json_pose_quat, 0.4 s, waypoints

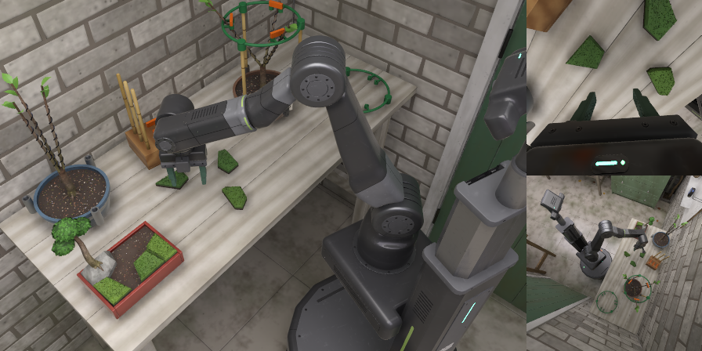R 403 397 85, -1 0 -100, -42 -91 0, 66. Base. Camera -442 607 1062, 59 -30 -75, -47 -88 -2
{"arm": {"position": [0.403, 0.397, 0.085], "rotation": [0.000, 0.977, -0.214, -0.004], "gripper": 0.066}, "base": [0.000, 0.000, 0.000]}

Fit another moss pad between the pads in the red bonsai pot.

{"arm": {"position": [0.464, 0.282, 0.073], "rotation": [0.003, 1.000, 0.026, -0.001]}}
